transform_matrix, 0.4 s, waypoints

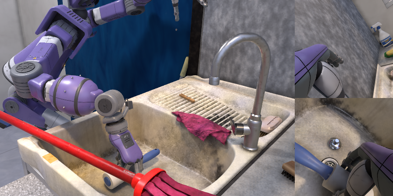R 375 -630 688, -18 18 -97, 69 -68 -26, 46, tips 15 13 124, 24 74 125, 6 74 125, -10 41 58. L 606 -214 1115, 46 -11 -88, -86 21 -47, 96, tips 15 12 123, 21 -106 124, 4 -106 125, -13 -107 122. Camera 420 -1316 1229, 2 92 -40, 100 -2 1
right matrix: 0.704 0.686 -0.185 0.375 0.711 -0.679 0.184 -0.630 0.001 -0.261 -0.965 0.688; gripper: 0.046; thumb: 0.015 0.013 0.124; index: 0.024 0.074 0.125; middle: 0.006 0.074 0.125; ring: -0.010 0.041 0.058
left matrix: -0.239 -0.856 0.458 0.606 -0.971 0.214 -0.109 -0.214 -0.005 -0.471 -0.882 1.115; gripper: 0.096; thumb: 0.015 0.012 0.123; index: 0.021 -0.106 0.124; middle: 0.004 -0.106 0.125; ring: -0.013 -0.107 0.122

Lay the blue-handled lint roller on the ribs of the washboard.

right matrix: 0.703 0.686 -0.186 0.371 0.711 -0.679 0.185 -0.633 0.000 -0.262 -0.965 0.784; gripper: 0.032; thumb: 0.016 0.031 0.122; index: 0.023 0.064 0.123; middle: 0.006 0.065 0.123; ring: -0.010 0.041 0.057
left matrix: -0.239 -0.856 0.459 0.606 -0.971 0.213 -0.109 -0.214 -0.005 -0.471 -0.882 1.115
